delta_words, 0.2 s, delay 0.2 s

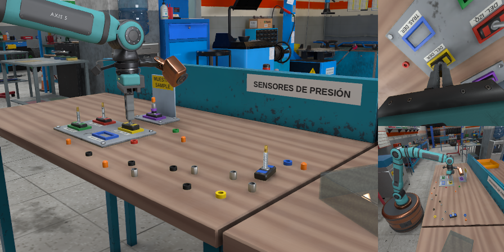R -175 244 1087, 0 100 0, -33 0 95, 7. Camera 296, -1 25 97, 100 2 0

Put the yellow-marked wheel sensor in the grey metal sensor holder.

R down 4 close 7
